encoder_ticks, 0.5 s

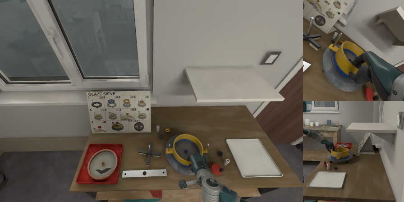R joints -10 57 -46 114 -33 -47 92, 380 -228 88, 28 -2 -96, 96 -6 28, 7, tips 16 35 124, 24 56 125, 6 57 125, -10 43 56, -22 42 51. Torso joints 857. Base. Camera 132 -9 821, 71 -3 -71, -4 -100 0
1932,2696,1528,3348,1676,1508,3097,7,16,35,124,24,56,125,6,57,125,-10,43,56,-22,42,51,857,0,0,2048

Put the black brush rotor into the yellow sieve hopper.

1927,2752,1549,3441,1737,1460,3066,27,16,25,124,24,67,125,6,67,125,-10,41,63,-21,40,57,857,0,0,2048
